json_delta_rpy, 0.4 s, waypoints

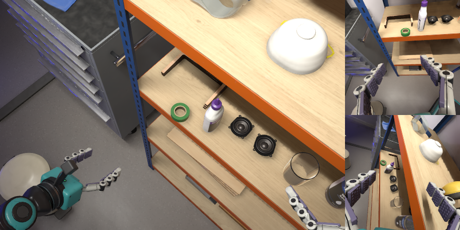R 505 -311 1396, 83 23 -52, 44 -84 32, 116. L 622 116 1110, 60 -51 -62, -59 -80 8, 86. Camera 353 -55 1936, 44 -2 -90, -4 -100 0

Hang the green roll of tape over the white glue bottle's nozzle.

{"right": {"position": {"x": -0.1, "y": -0.7, "z": -0.3}, "rotation": {"roll": 0.1, "pitch": -0.1, "yaw": 0.1}}, "left": {"position": {"x": 105.9, "y": -115.8, "z": -52.5}, "rotation": {"roll": 1.5, "pitch": -3.1, "yaw": 2.7}}}
